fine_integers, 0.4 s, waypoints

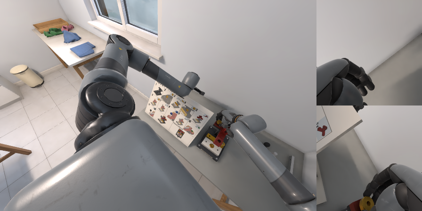R 585 35 930, 1 0 -100, 70 71 0, 20, tips 16 29 123, 25 67 124, 6 64 124, -13 40 64. L 576 321 976, -7 18 -98, -94 -34 1, 35, tips 16 -21 124, 26 -72 125, 6 -73 125, -13 -40 67. Base. Head 50 55. Camera 96 55 1534, 37 44 -82, 77 -64 0
58464,3522,93027,11946,28997,2,1951,1646,2933,12310,2531,6658,12404,560,6412,12361,-1316,4036,6443,57576,32084,97558,-24786,17366,2427,3452,1648,-2146,12365,2585,-7241,12458,560,-7257,12470,-1311,-4030,6687,0,0,0,8773,9593

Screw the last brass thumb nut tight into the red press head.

58507,3727,92957,19592,24617,20,345,1980,5449,11488,2430,5435,12091,560,5443,12011,-1317,4012,6025,57607,32086,97546,-24786,17369,2429,3441,1660,-2157,12367,2621,-7225,12458,560,-7291,12497,-1313,-4030,6698,1,-1,2,8768,9593
